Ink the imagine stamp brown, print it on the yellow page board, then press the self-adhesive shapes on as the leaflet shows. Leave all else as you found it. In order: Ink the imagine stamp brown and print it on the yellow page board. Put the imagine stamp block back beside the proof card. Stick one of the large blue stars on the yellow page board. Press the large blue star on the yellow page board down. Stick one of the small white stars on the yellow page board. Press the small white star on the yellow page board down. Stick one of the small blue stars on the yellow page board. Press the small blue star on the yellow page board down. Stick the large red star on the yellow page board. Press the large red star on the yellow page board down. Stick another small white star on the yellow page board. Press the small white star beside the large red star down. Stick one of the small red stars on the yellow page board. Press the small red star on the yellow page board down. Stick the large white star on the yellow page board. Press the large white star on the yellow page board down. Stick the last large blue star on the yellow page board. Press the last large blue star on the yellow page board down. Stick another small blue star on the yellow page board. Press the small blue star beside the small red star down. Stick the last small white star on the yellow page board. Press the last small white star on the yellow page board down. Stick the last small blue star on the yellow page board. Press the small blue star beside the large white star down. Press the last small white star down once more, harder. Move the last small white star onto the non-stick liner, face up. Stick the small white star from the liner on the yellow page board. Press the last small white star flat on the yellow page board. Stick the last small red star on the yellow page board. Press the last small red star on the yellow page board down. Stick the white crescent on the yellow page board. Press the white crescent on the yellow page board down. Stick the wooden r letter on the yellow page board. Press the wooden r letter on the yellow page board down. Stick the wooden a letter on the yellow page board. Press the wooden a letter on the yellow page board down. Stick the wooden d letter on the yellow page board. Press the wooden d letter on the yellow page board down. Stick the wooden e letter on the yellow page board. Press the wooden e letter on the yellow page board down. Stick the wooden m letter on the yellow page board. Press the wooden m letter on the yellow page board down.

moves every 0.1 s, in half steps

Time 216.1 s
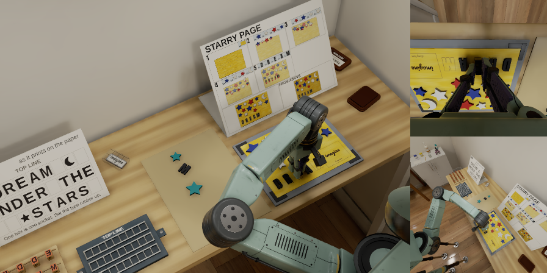C553 R555814454498600499412498452012e503754381

hold
hold
R500504500
R501510502
R501516502
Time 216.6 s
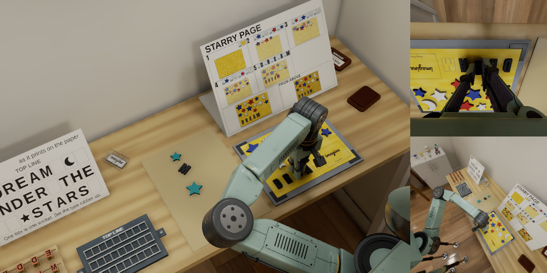C553 R555815454498600499412498452012e503755382

R500516500
R500512500
R500508500
hold
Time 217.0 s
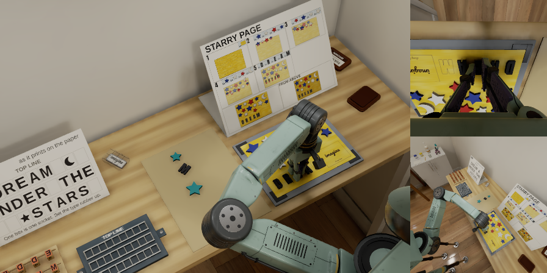C553 R555818454498600499412498452012e502756382

hold
R500502500500500500510
R500502500500500500509
hold
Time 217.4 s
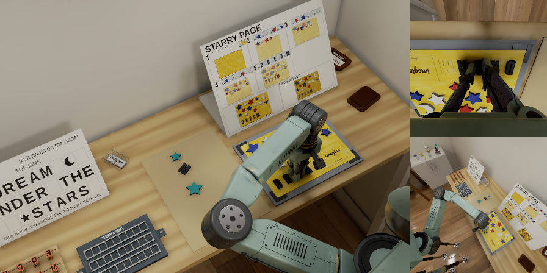C553 R555818454498600499412498452016e502756382

hold
R501498502
R500488500
R499480498
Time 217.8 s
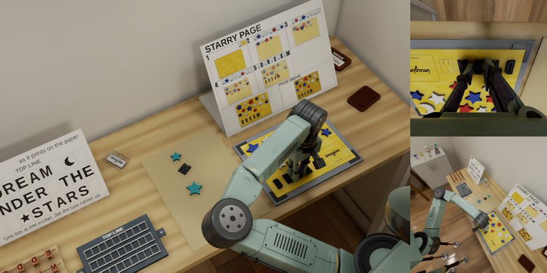C553 R555817454498600499412498452021e503756382

R489486494496500506500e501498502
R478498490494500511500e498514510
R486508493495500509500e495518509
R497512497
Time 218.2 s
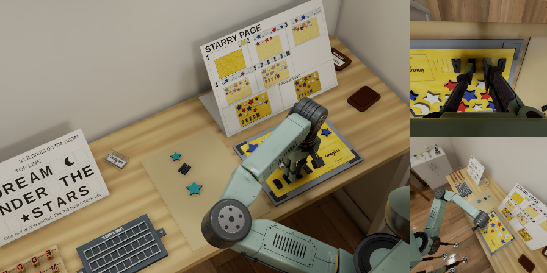C553 R552815453494600497412493452021e502757383

R500510500
hold
hold
R499496498
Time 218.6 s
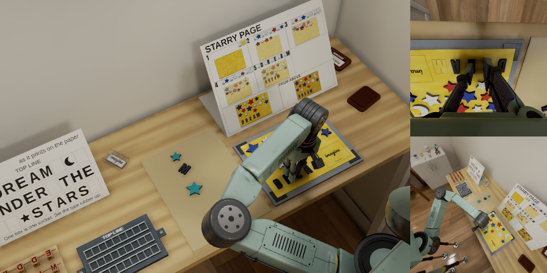C553 R552816453493600496412492452021e502758383

R496484500500500500500
R475474502504496494500
R450470506506492489500
R425476508505488491500
